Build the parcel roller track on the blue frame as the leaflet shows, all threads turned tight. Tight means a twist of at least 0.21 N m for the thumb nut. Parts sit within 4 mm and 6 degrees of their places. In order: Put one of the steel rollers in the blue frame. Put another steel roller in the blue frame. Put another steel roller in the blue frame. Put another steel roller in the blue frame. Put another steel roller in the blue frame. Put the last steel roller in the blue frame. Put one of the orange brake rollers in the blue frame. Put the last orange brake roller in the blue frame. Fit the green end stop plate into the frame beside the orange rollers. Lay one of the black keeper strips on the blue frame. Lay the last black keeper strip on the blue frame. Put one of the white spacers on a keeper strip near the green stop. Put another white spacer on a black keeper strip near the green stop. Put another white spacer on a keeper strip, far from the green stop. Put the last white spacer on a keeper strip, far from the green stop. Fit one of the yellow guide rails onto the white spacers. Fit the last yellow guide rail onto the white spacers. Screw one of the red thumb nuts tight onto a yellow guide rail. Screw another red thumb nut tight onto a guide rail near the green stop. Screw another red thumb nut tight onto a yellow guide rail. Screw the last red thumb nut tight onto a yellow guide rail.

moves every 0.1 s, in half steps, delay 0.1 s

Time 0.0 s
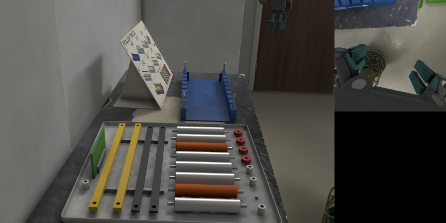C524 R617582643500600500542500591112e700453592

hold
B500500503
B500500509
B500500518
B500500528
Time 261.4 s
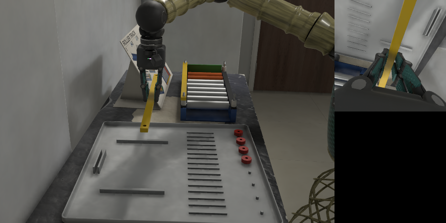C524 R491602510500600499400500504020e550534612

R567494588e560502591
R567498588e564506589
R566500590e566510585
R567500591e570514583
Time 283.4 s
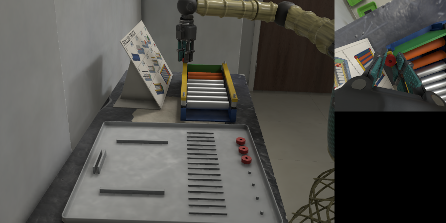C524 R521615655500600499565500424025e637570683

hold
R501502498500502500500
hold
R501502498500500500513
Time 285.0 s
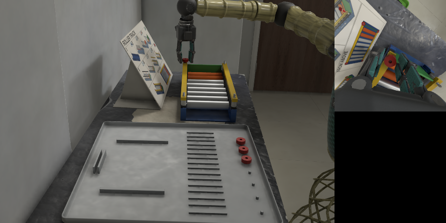C524 R521616655500600499596500528038e637571683

R501498498500400500500
R500498497500400500500
R501498498500398500500
R500498500500398500500e499506502
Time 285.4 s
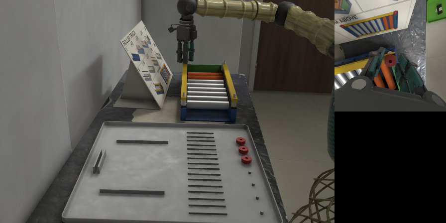C524 R521616654500600499549501587038e637570683

R500500500500398500500
R501502498500400500500
R500498497500398500500
R500496497500400500500
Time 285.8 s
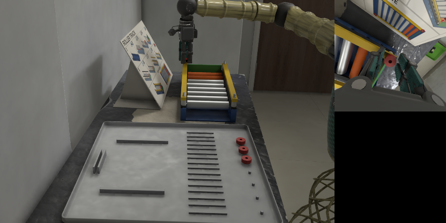C524 R521616655500600499474501597038e637571683

R500498497500400500500
R501498498500400500500
R501498498500398500500
R501498498500400500500
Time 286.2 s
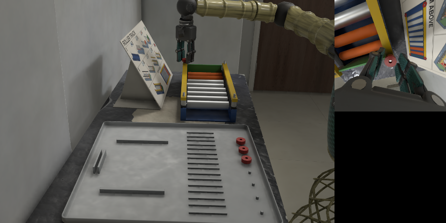C524 R521616655501600499414501552038e637571683

R501498498500400500500
R501500498500400500500
R501500498500398500500
R498498499500398500500
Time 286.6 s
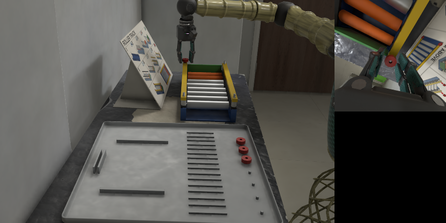C524 R521616654501600500403501478038e637570683

R498498499499398502500e502504501
R501498498497400500500
R503500500500398500500
R498498499500400500500
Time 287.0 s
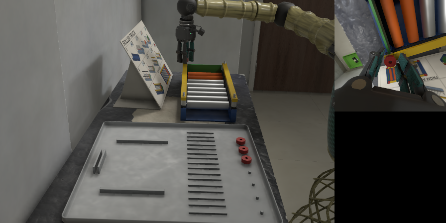C524 R521616655500600499446499416038e637571683

R500498497500406500500
R500498497500442500500
R501498498
R501498498500498500500
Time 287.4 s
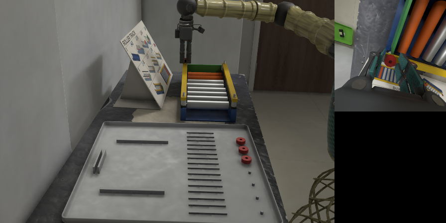C524 R521616655500600499498499400038e637570683

hold
R501498498500500500462
hold
hold
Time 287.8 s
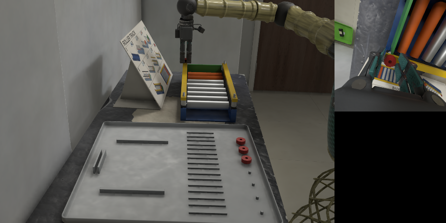C524 R521616655500600499498499400033e637570683

hold
R501500498500508500500
R501500498500544500500
R501500498500580500500
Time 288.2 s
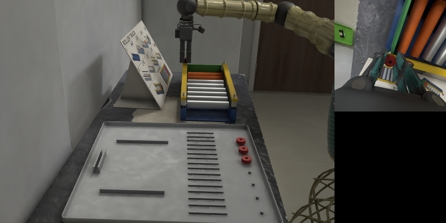C524 R521616655500600499491499400025e637570683

R501498498500598500500e502504501
R501498498501602498500
R501498498501602498500
R501498498503600500500
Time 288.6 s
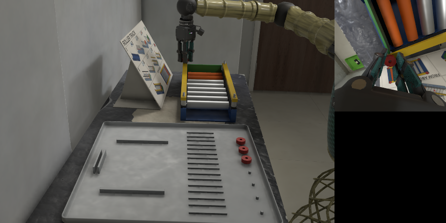C524 R521616654500600499427500432025e637571683

R501498498503602500500
R501498498500600500500
R501498498500600500500
R501498498501602498500
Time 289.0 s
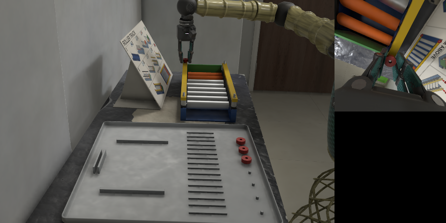C524 R521616654500600499400500502025e637570683

R501498498501602498500e499506502
R501498498501600498500
R501498498501602498500
R501498498501602498500
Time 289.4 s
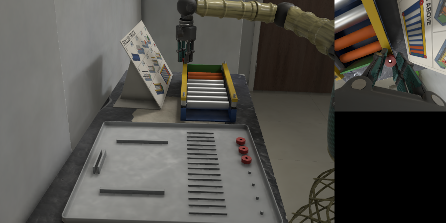C524 R521616655500600499430501571025e637571683

R501498498501600498500
R501498498501600498500
R501498498500600500500
R501498498500600500500
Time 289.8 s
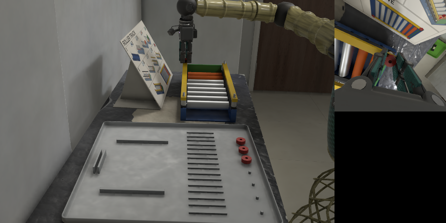C524 R521616655500600499499501600025e637571683

R501498498501600498500
R501498498501602498500
R502498497500602500500
R502498497501602498500
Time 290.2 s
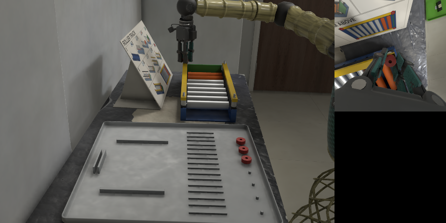C524 R521616655500600499569500573025e637570683

R502498497501602498500
R502498497501602498500
R501498498501600498500e499506502
R501498498501600498500
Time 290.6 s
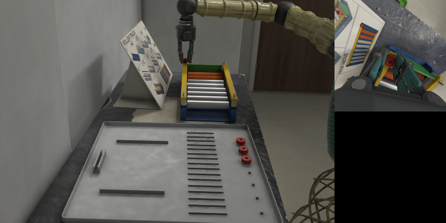C524 R521616655500600499600500504025e637570683

R501498498501600498500
R501496498501602498500
R501496498501600498500
R501496498500576500500
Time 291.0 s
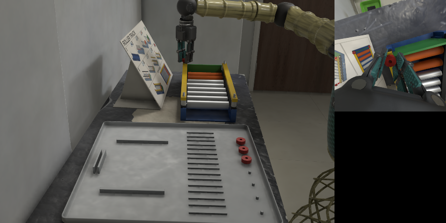C524 R521616655500600499575499434025e637571683

R501496498500534500500
hold
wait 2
R501496498500500500513
hold
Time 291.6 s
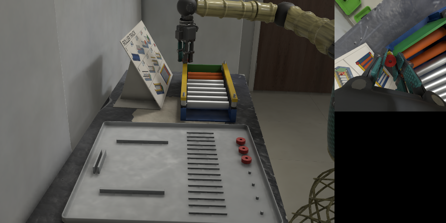C524 R521616655500600499557499418025e637571683

hold
R500498497
hold
R501500498500474500500
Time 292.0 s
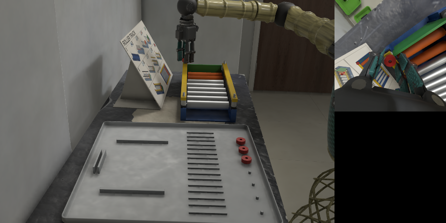C524 R521616655500600499557499418038e637571683

R501498498500432500500
R500498500500406500500
R500500500500400500500
R501500498500398500500
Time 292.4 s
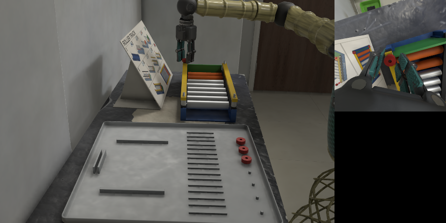C524 R521616655500600499586499449038e637570683

R501498498500398500500
R500498497500400500500
R500498497500400500500
R501498498500400500500e499508502
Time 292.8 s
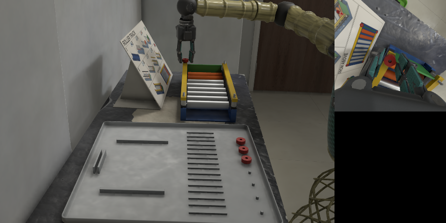C524 R521616655500600499597500523038e637570683

R501498498500398500500
R501500498500400500500
R498498499500398500500
R501498498500398500500
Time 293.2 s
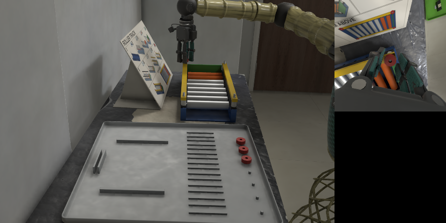C524 R521616655500600499554500584038e637571683

R500498497500398500500
R501498498500398500500
R501498498500398500500
R501500498500398500500
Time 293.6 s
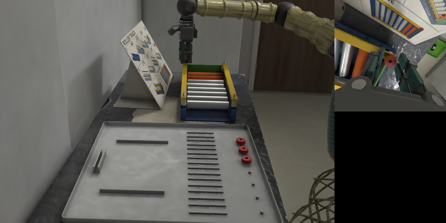C524 R521616655500600500480500598038e637571683

R500500497500400500500
R498498499500400500500
R500498500500398500500
R501498498500398500500
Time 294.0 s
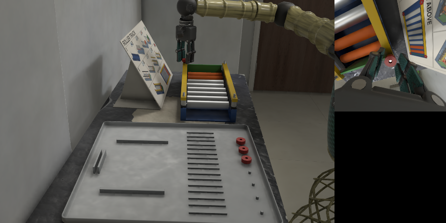C524 R521616655500600500418500557038e637570683

R501498498500400500500
R500498497500400500500
R501498498500398500500
R501498498500400500500e499508502
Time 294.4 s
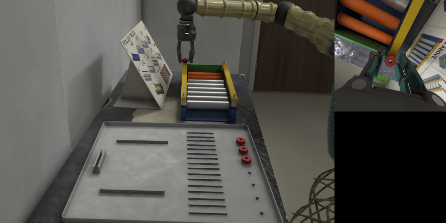C524 R521616655500600500401500483038e637570683

R501498498498400499500
R501500498498400499500
R498498499500398500500
R501498498500398500500
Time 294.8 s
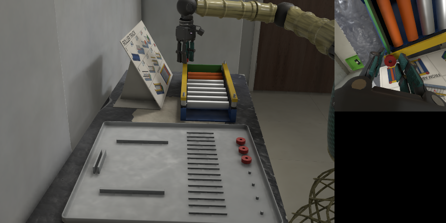C524 R521616655501600499441500419038e637571683

R500498497500412500500
R500498497500452500500
R501498498500486500500
hold
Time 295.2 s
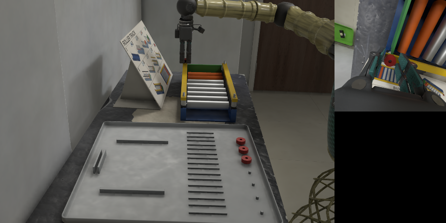C524 R521616654501600500497500400038e637571683

hold
hold
R500498497500500500462
hold
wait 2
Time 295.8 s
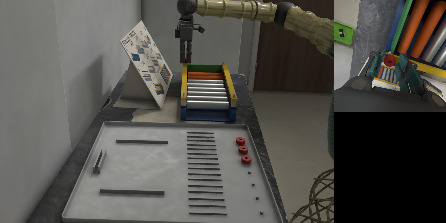C524 R521616654501600500497500400038e637571683

hold
hold
hold
hold
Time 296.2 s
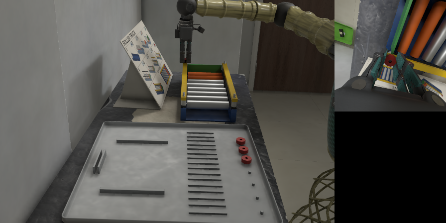C524 R521616655501600500497500400026e637571683

hold
R501500498500530500500
R501500498500572500500
R501500498500594500500
R501500498500600500500
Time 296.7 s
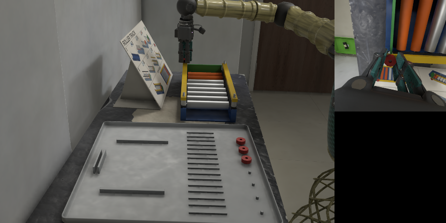C524 R521616655501600499463500407026e637571683

R501500498502602501500
R501500498502602501500
R501498498500602500500
R501498498501602498500
